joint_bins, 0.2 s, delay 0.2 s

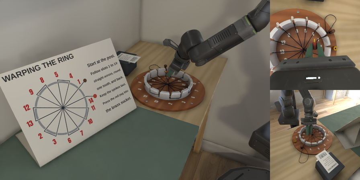R joints -40 33 99 -42 32 42, 552 254 65, 51 -4 -86, 44 -85 29, 15. Torso joints 338. Camera -129 921 598, 68 -47 -56, -56 -83 1

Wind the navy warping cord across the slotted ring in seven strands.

131 128 128 129 127 125 0 128
